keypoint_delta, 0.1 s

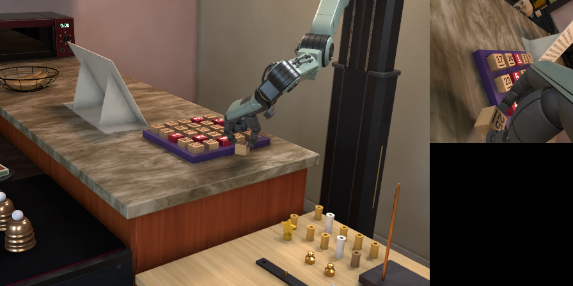R 103 522 1498, 13 94 31, -92 0 38, 17, tips 19 32 149, 20 83 150, 8 53 80, -13 49 71. Base. Camera 585, 1 33 94, 100 -4 0

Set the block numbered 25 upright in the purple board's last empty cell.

R500501500486500505514500494t501507499i501494498m500501498r500500500 B500500500
